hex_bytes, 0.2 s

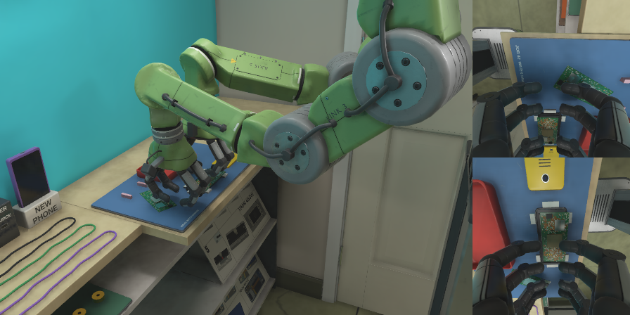R -86 443 844, -4 100 -9, 90 0 -43, 24, tips 18 -21 129, 18 19 128, -18 18 129, -18 -19 129. L -128 456 756, 5 99 11, -90 0 44, 25, tips 18 21 131, 18 -21 131, -18 -20 131, -18 21 131. Camera 1325, -1 43 90, 100 2 0

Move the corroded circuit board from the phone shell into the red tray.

800801800800800800D5D800800800800800800800800800800800800800800800800800800CC5800800800800800800800800800800800800
